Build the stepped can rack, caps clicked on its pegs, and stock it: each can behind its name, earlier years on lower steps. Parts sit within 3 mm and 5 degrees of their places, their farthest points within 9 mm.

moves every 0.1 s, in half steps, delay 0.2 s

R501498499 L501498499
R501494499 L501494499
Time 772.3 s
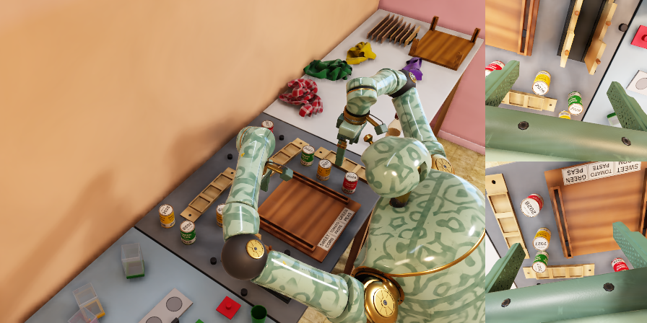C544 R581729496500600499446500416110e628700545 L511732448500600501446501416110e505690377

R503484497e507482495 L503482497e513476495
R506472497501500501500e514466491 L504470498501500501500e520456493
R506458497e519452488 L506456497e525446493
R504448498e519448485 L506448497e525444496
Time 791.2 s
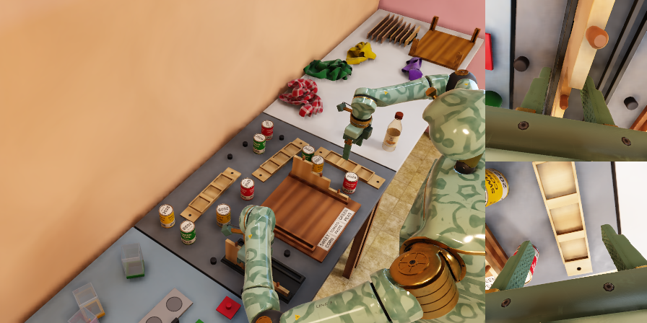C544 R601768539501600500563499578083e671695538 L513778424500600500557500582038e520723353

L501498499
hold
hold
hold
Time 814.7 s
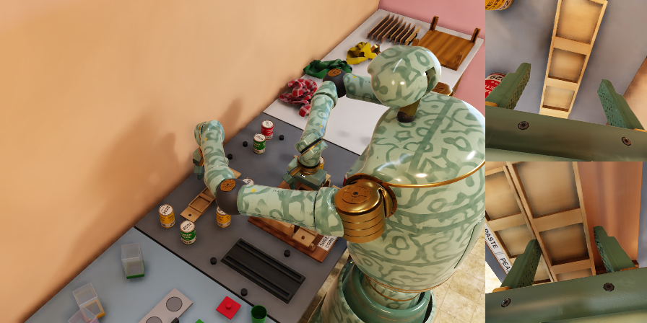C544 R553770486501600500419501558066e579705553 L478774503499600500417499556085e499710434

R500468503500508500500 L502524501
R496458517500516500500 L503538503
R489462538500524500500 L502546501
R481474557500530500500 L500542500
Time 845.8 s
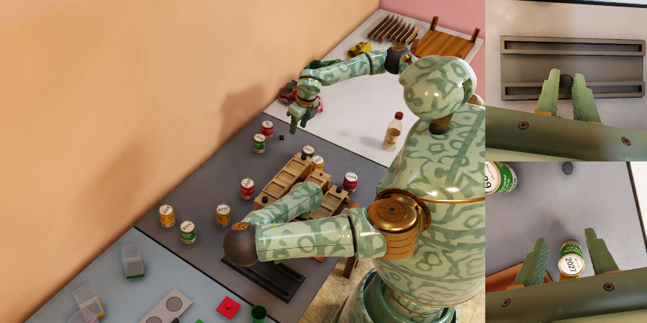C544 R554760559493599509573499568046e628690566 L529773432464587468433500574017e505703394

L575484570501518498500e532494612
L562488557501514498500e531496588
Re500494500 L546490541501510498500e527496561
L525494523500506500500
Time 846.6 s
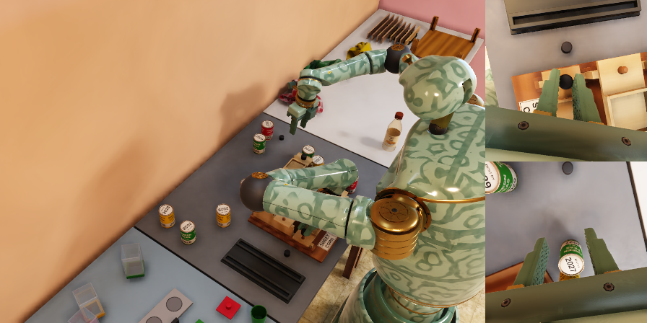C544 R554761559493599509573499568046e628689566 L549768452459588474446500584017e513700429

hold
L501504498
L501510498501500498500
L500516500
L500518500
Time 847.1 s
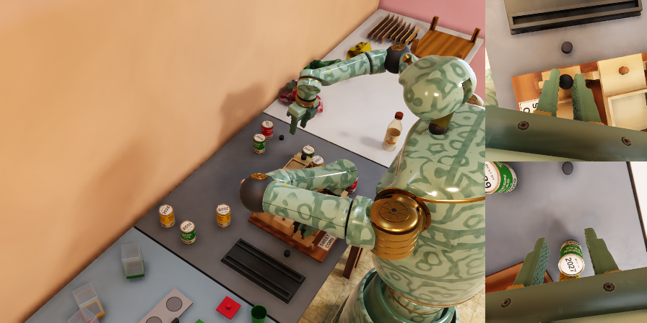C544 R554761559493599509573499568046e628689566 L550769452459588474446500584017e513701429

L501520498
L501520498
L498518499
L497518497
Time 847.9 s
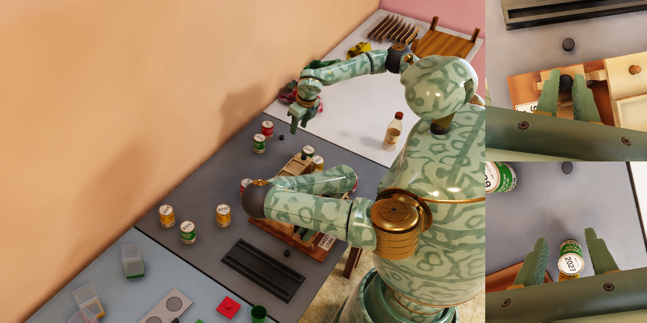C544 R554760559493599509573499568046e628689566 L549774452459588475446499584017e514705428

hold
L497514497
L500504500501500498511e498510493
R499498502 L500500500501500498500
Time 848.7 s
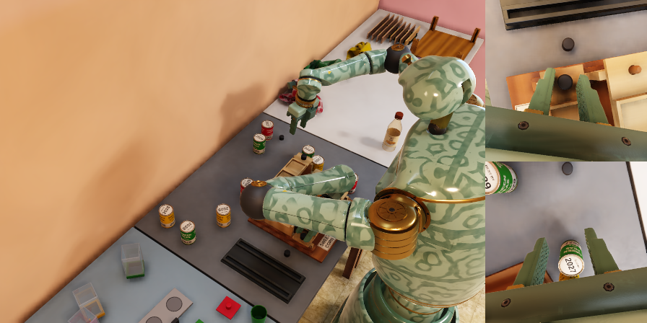C544 R554760559493599509573499568046e628690566 L549774452460588475446500584028e514706428

R484520526503492505500 L501470498505494494500
R474532541505488507500 L497460497507490488500
R468540554506484508500 L492456491511484483500
R465542557506482508500 L483458486514482480500
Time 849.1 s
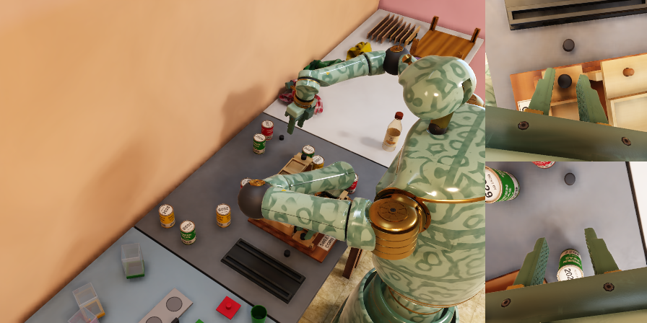C544 R551763563490599510570500571046e627691566 L549770452463590476444499583028e512703426

R465542554508484509500 L480462483514482483518
R473534545506488508500 L482470485512486486500e482498431
R480526533505490507500 L486478488508490491500
R490512518 L494490492504494495500
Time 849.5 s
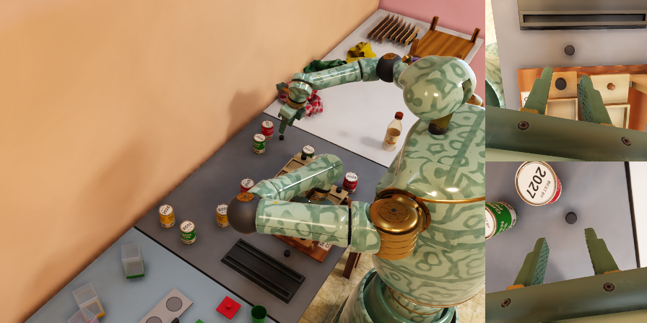C544 R544773575483598514561499579046e623696564 L546761449478596482434499575046e506699412

R498502506502498501500
hold
R501500498
hold
hold
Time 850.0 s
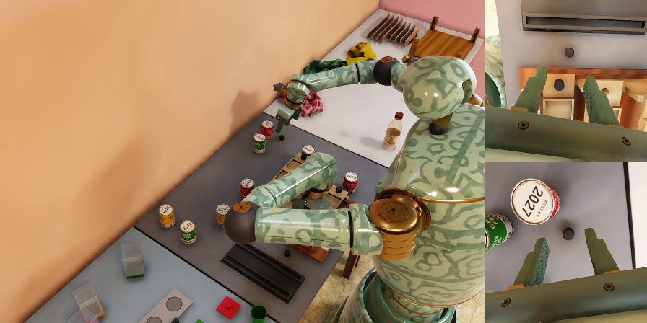C544 R542775578481597514558499581046e622699563 L544759448482597484431499572046e505699405

hold
R500516500
R502532501502500501500
R500542500
R500542500
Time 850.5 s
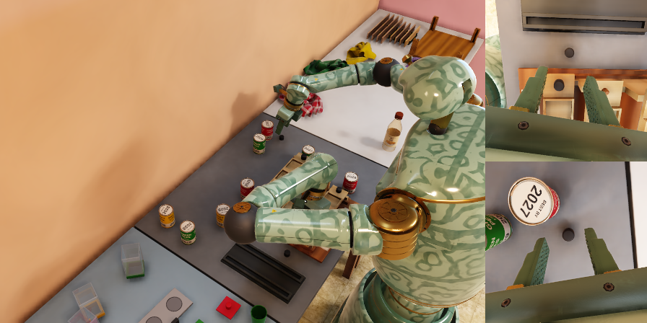C544 R542778578481597515558499581046e621700562 L544759448482597484431499572046e505699405

R500534500
R501524498
R501512498
hold
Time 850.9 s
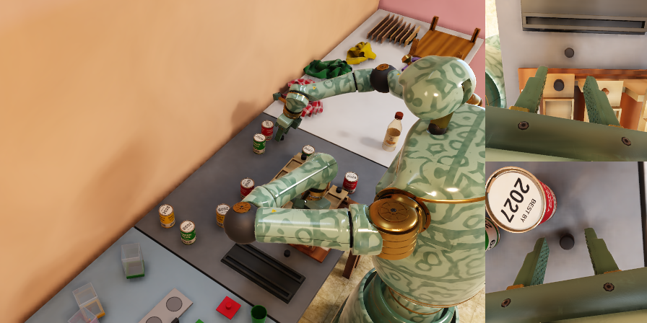C544 R542786579481597515558499581046e620705561 L544759448482597484431499572046e505699405

hold
R500498500500500500460
R502498501500500500460
R500500500500500500460
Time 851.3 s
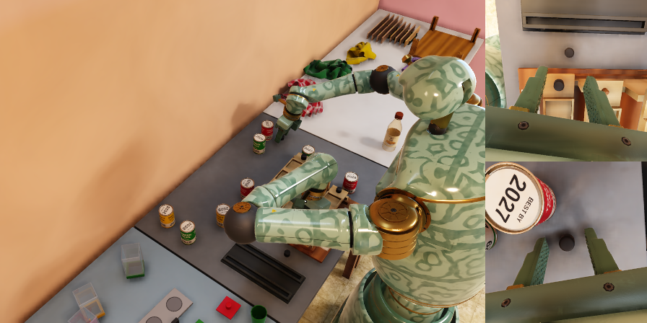C544 R543787578481597515558499581046e620706560 L544759448482597484431499572046e505699405

hold
R501496498
R501478498500504500500
R503456497500508500500
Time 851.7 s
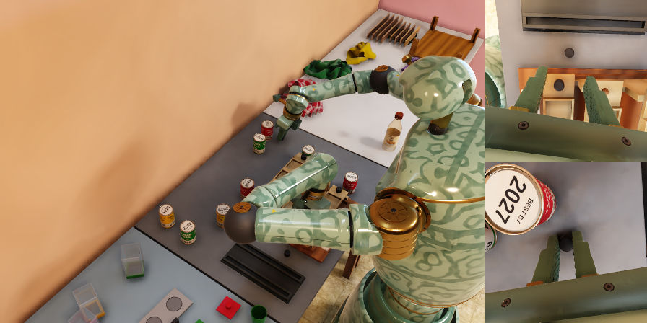C544 R542787579481597515558499581017e620706560 L544759448482597484431499572046e505699405

R506430489500512500500
R511414478500518500500
R520410460500524500500
R527420439500526500500
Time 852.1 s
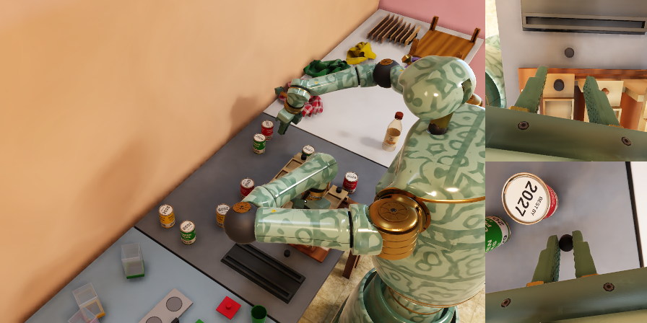C544 R543776577481597517564499577017e622701562 L544759448482597483431499572046e505699405

R534436422498524499500
R539454413498524499500
R542466405500526497500
R542474402500526497500e496478499
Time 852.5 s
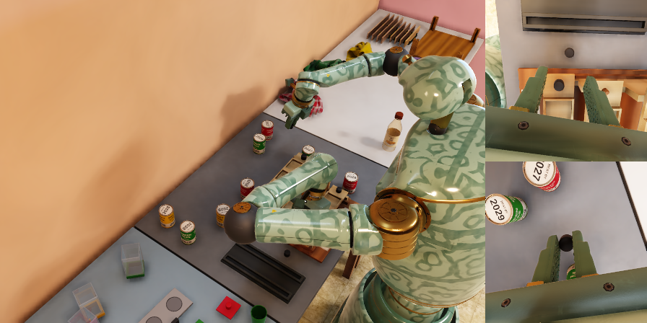C544 R549760564484597520577500564017e627692566 L544759448482597483431499572046e505699405

R541476401498524499500
R542476400498524499500
R543476401498526499500
R541478401498526499500
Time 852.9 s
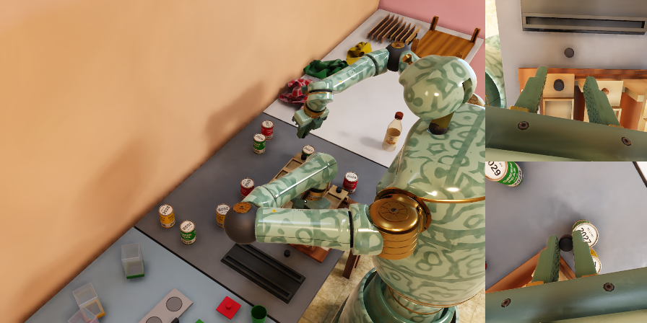C544 R557754543488597522587500549017e627687566 L544759448482597484431499572046e505699405

R539484403498524499500
R538494407500524500500
R534518422498522499500
R525542442498520499500
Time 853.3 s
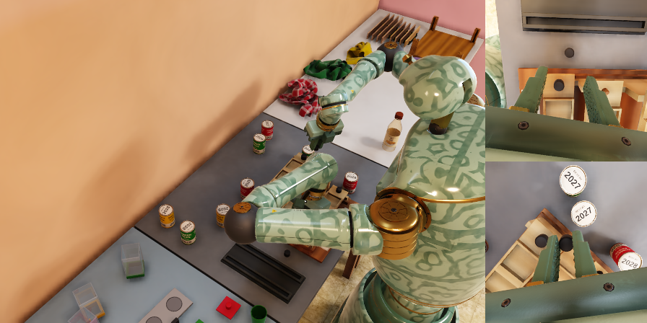C544 R565750522492597524595500532017e620686563 L544759448482597483431499572046e505699405

R514554465498516499500
R507550482500512500500
R502530494500508500500
hold
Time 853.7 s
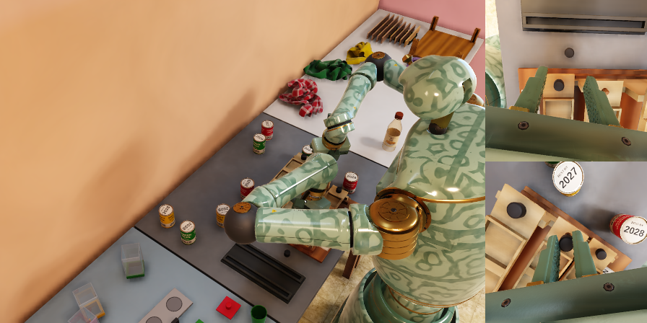C544 R570759512496597525598499519017e611692558 L544759448482597483431499572046e505699405

R501500498
hold
R500500500
R500506500
R500510500
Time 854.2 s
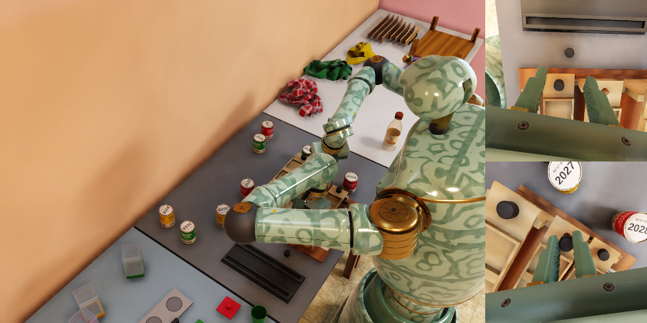C544 R570762511496597525599499516017e611695558 L544759448482597484431499572046e505699405

R500516500
R500518500
R500520500e498504499
R500520500e497500500
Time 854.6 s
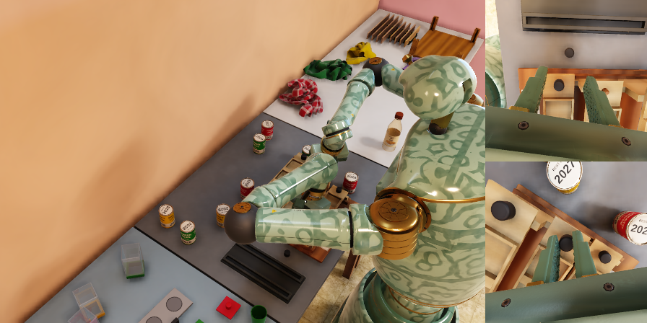C544 R570765511497597525599499516017e611697557 L544759448482597484431499572046e505699405

R500518500e497500500
R499518502e498500499
R500522503e501506498
R500528503e504514501
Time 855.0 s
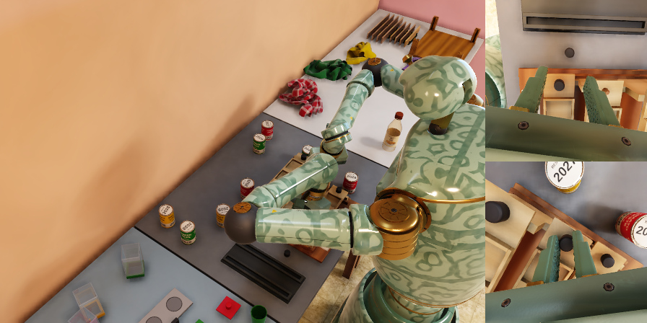C544 R570767511496597525599499517017e610697557 L544759448482597484431499572046e505699405

hold
hold
R502514501
R501504498497500500511
R501500498 L499498502
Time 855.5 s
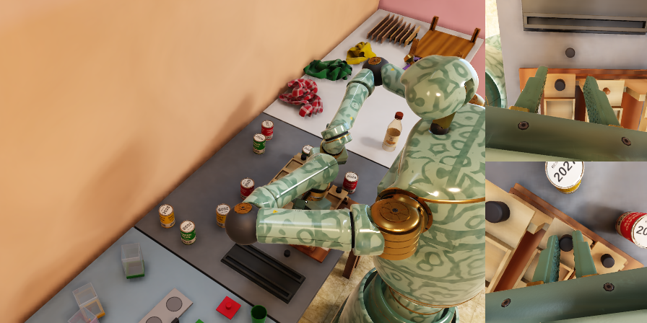C544 R570767511496597526599499516017e610696557 L545759447482597484431499572046e505699405

hold
hold
R500494500 L500500500501498498500
R500474500497504500500 L495508496504496495500
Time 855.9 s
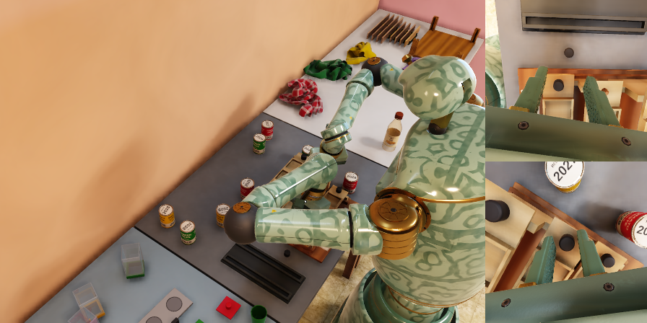C544 R570767511496597524599499516028e610696557 L544759448482597484431499572046e505699405

R503450500493510499500 L489518491506492492500
R504430508488518498500 L482528487512488489500
R503424521486524498500 L477536486514484486500
R505442544486526498500 L480544486517482486500
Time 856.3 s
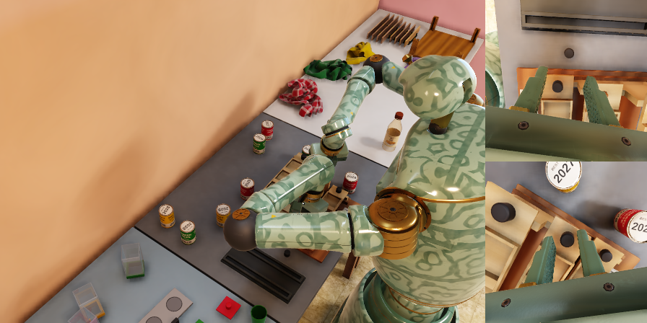C544 R570762511497598522599500513028e611693558 L543761447485598485429500570046e505702400

R504470561484524500540 L485546490516484487500
R504494564487520500540 L493538496513488490500
R503508552490516499539 L497528500511490493500
R501508530494510501500 L500516497
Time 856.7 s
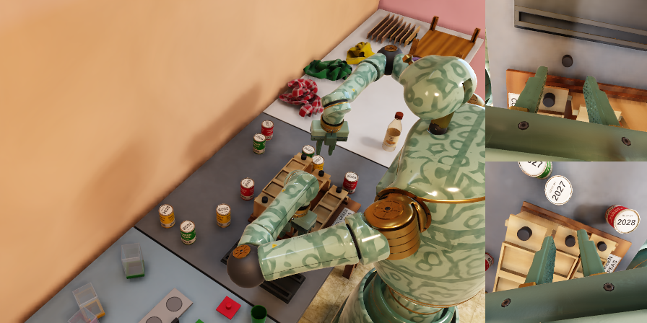C544 R570750520501599511600500495034e622689564 L539770444497600495421500561046e508711383

L500504497503498500500
hold
hold
hold
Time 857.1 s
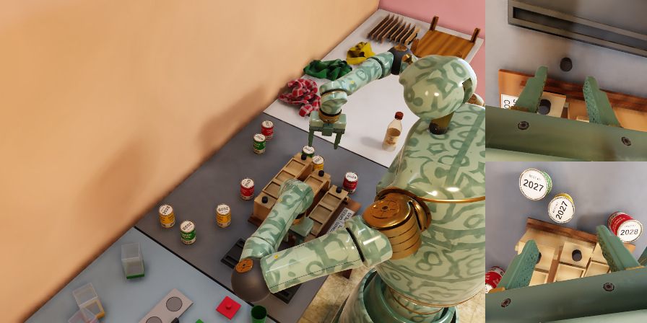C544 R571751527501600506599500487073e629691566 L538774444500600500418500557046e509714378

hold
L502516501
L502534501
L501544498
L501544498
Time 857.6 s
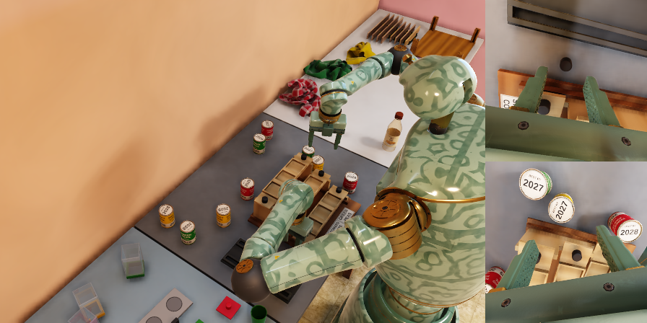C544 R571751527501600506599500487073e629691566 L538775444500600500418500557046e510715378

L500536500
L500526500
L501514498
hold
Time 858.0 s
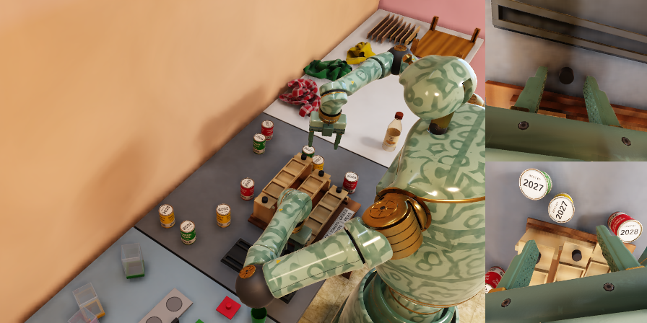C544 R571751527501600506599500487073e629691566 L538784444500600500418500557046e512720378

hold
L502498501500500500460
L502498501500500500460
L500500500500500500460
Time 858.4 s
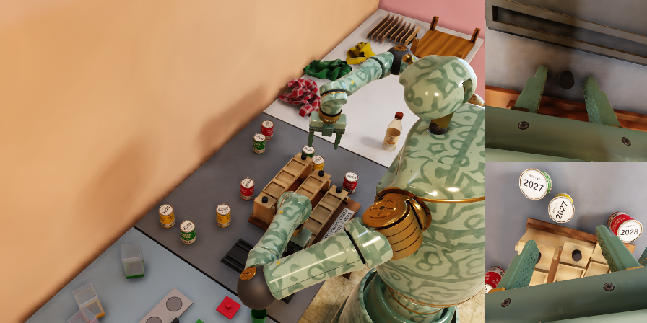C544 R571751527501600506599500487073e629691566 L538786444499600500418499557046e513721377

L500500500500500500483
L501496498
R500500500 L501482498500506500500
L500466500500512500500
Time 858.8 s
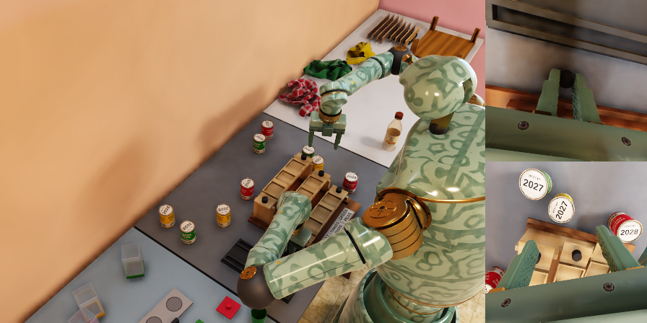C544 R571751527501600506599500487073e629691566 L538786444500600500418500557017e513721378

L500452500500520500500
L500444500500530500500
L500438500500534500500
L500436503500536500500e486472507
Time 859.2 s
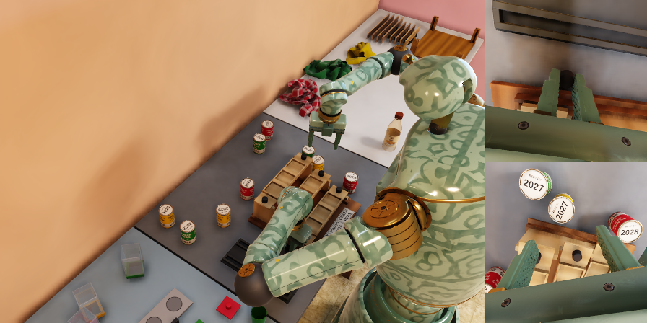C544 R571751527501600506599500487073e629691566 L538780444500600500423499564017e511717378

L498436512500538500500
L496442520498536499500
L495454535498536499500
L493468549500536500500
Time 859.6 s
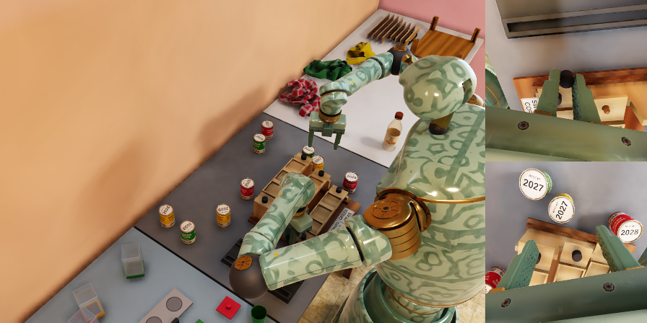C544 R571752527501600506599500487073e629691566 L538766445500600501443499582017e508711380

L492486556500536500500
L492502556500534500500
L494510547502528501500
L496510533502520501500
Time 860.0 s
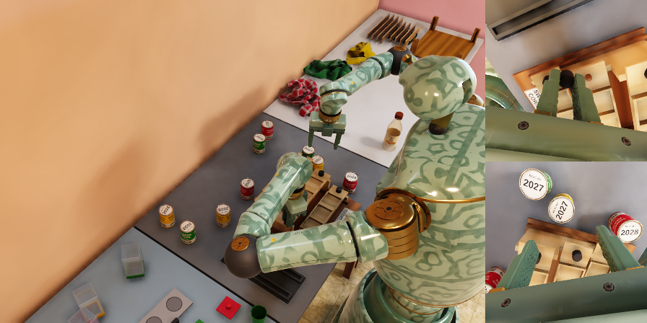C544 R571751527501600506599500487073e629691566 L536759455500600500467500594017e506707390

L499506517502510501500
hold
hold
hold
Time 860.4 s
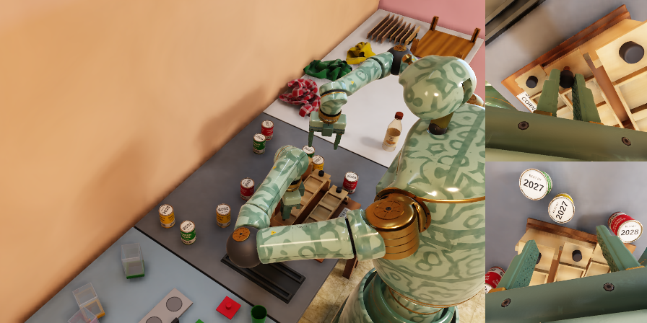C544 R571751527501600506599500487073e629691566 L535761462500600500483500598017e506710397

L500504500
L503510500
L503516500
L501520498
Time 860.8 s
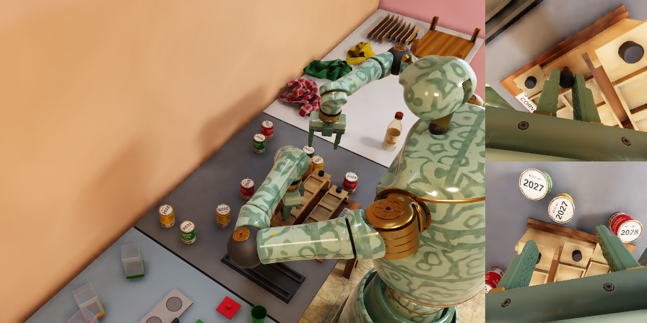C544 R571751527501600506599500487073e629691566 L535762463500600500482500598017e507710397

L501520498
L500520500
L500518500
L501518498
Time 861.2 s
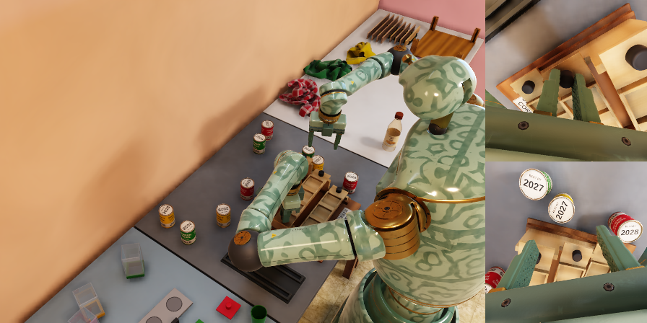C544 R571751527501600506599500487073e629691566 L535766462500600500482500598017e508713396

L500522500501500498500
L500528500
hold
L501530498
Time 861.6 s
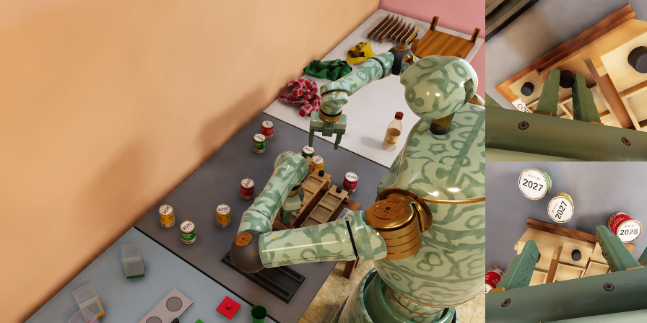C544 R571751527501600506599500487073e629691566 L535767462500600500482500598017e508714396

hold
hold
L500516500
L501504498501500498511
L500500500
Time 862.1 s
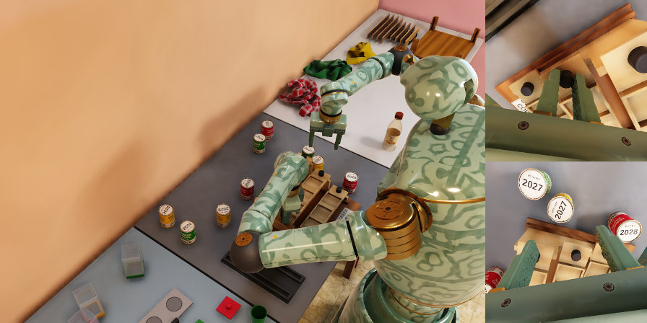C544 R571751527501600506599500487073e629691566 L535767462499600500482499598017e508714396

hold
hold
R502502501 L501494498
R501516506497504500500 L500474500499502502500
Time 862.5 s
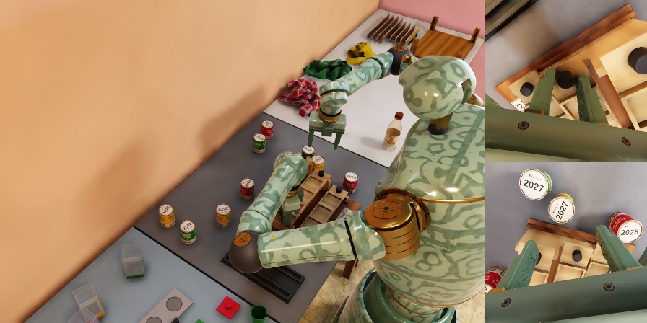C544 R571751527501600506599500487073e629691566 L535767463500600501482499598028e508714396

R499532510496508502500 L494448501498504506500e490468512
R497546516494510501500 L480428502498508512500
R497554519494510501500 L461420504498510514500
R499550517494508501500 L435436506498510514500
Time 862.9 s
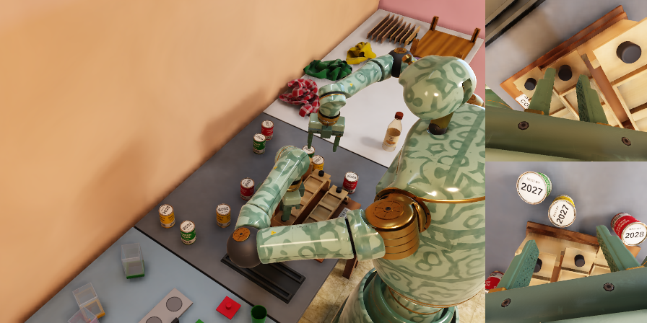C544 R571756529501600504599500484073e630693566 L534759463497600500485499599028e507710397

R500538513496508502500 L413460508498510514500
R501520506 L399490509497510516500
R502506501 L392510511499512517540
L390520513499512517540
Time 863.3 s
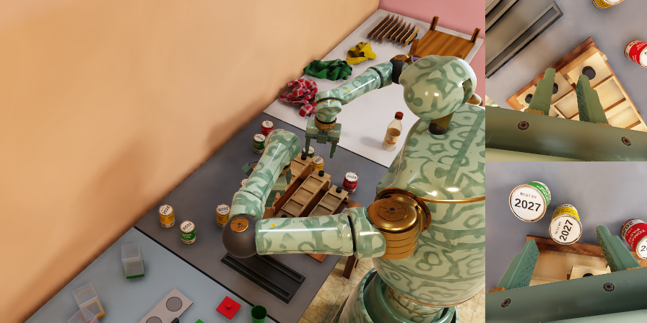C544 R570766532501600500597499477073e633699566 L519748464486599500492499600028e504700397

L389522512500512518524
L388522513502512517500
L388524513502512517500
L393524513503512518500
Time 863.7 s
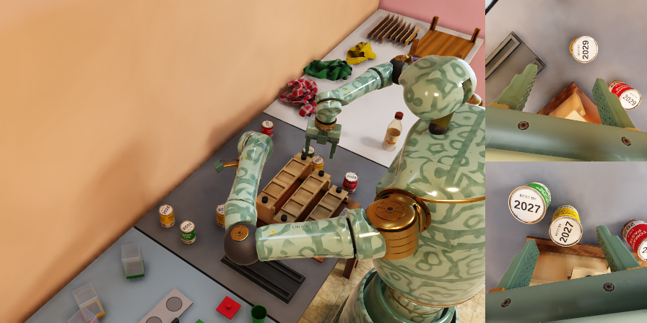C544 R571766532501600501597500477073e633700566 L495751466475597500501500600073e505704395

L399522512503510518500
L414516509503508515500
L437512507503508513500
L466506503
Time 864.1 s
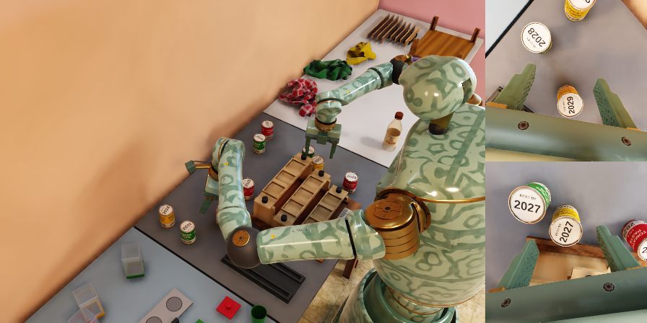C544 R571766532501600501597500477073e633700566 L473756469464593503509500600073e507710396

hold
L500500500500500503500
hold
R500502500
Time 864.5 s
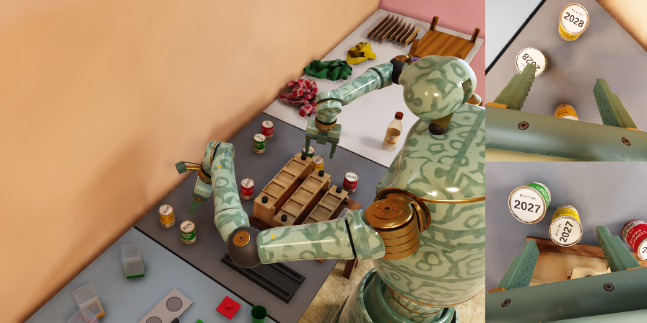C544 R571766532501600501597500478073e633700566 L466757469461592505512500599073e507711397

R500518500
R500534500497500500500
R500546500
R500548500
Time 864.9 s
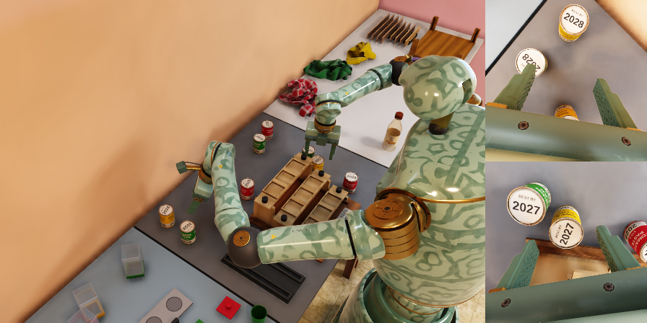C544 R571769532501600500597499478073e633701566 L466757469460591505512500599073e507711397

R500540500
R501526498
R501514498
hold
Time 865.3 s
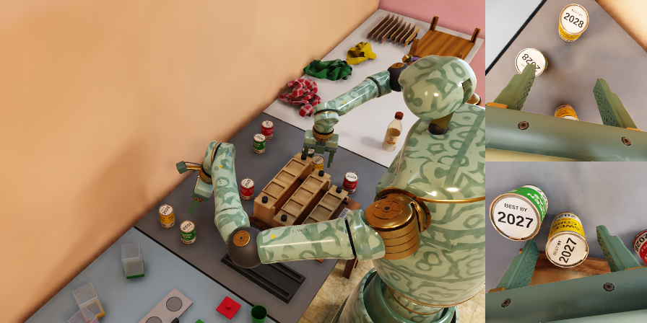C544 R570778532501600499597499478073e633706565 L466757469460591505512500599073e507711397

hold
R500498500502500501462
hold
R500498500
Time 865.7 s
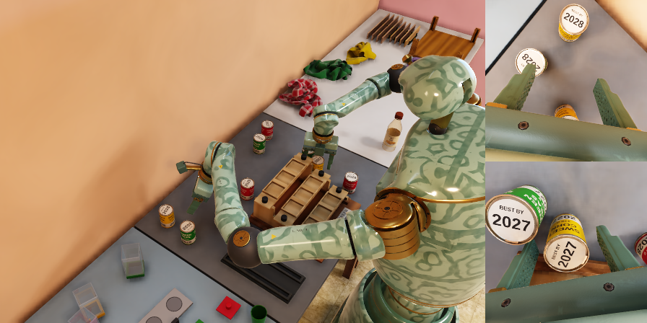C544 R571780532501600499597499478073e633707565 L466757469460591505512500599073e507711397

hold
R500494500500500500490
R500476500500498500490
R501452498500492500500
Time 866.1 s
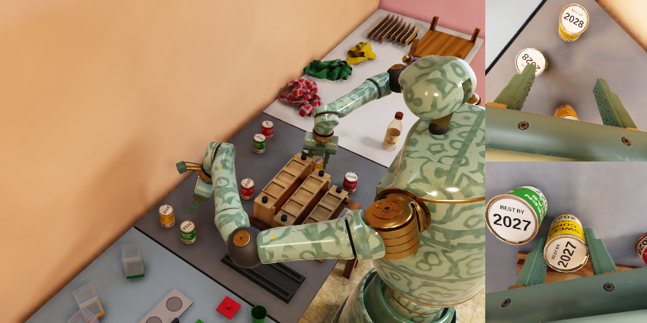C544 R571779532500600500597500478043e633707565 L466758469460591505512500599073e507711397

R502424494500486500500e498452512
R505404488500480500500
R509398476500476500500
R515404463501476498500
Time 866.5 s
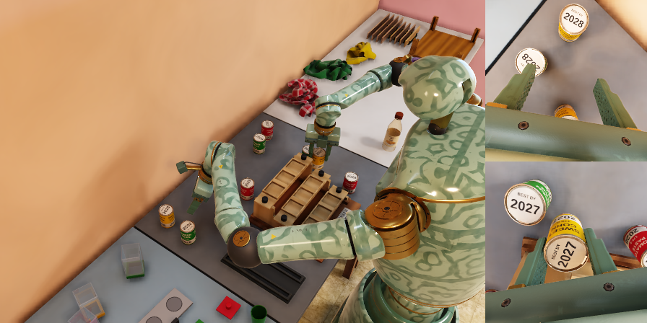C544 R570767532500600500599500485043e633701566 L466758469460592505512500599073e507711397

R520428441500476497500
R524456421498476499500
R525486404500476500500
R520506394500476500500
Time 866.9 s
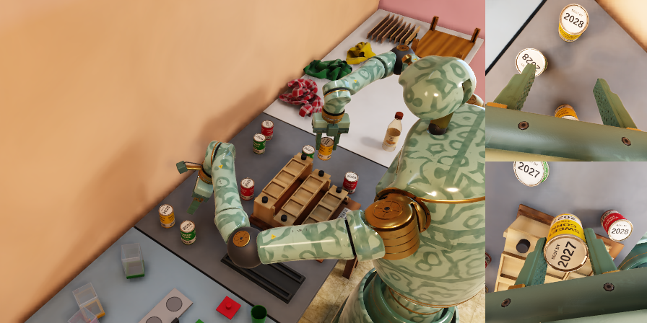C544 R573750522501600500600499503043e631691567 L466757469460591505512500599073e507711397

R506514390498476499500
R490516390498476499500
R475516393500474500500
R463516394499474502500
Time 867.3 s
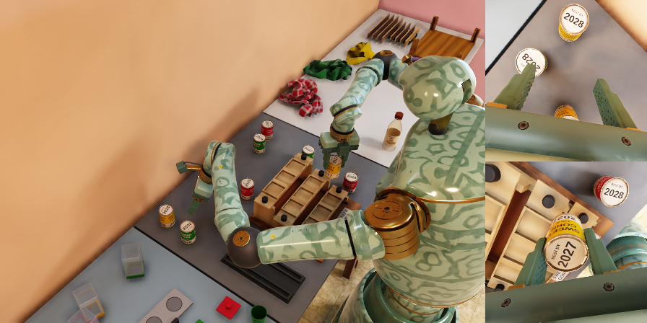C544 R576751499501600500598499520043e617693562 L466758469460591505512500599073e507711397

R455516398497476500500
R450516404497476500500
R445516413499476502500
R449520427499480502500
